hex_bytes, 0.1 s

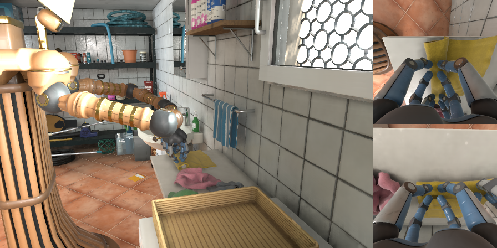R -50 561 1396, 14 99 4, 49 -11 86, 25, tips 0 -22 179, 22 0 179, 0 22 179, -22 0 179. L -91 563 1525, 14 99 4, 49 -10 87, 24, tips 0 22 179, 22 0 179, 0 -22 179, -22 0 179. Base. Camera 611, 0 25 97, 100 1 0

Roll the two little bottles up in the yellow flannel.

7E781D7FD83D838800DF88008008008008008008008008008008008007E581880082E83C801DFC800800800800800800800800800800800800800800800
